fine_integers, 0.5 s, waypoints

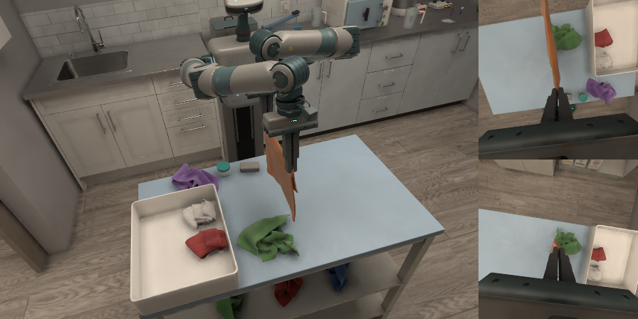R 793 -77 1183, 14 -1 -99, 0 -100 0, 4. L 577 -73 1183, 0 0 -100, -1 -100 0, 4. Base. Camera 1363 -333 1761, -74 15 -66, 26 96 -7
79331,-7657,118302,31286,-41,2216,409,57687,-7287,118332,31371,-149,-20,421,0,0,0

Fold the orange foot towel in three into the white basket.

79335,-7668,118297,31295,-31,2226,0,57693,-7306,118349,31395,-148,-23,0,5,-13682,-15
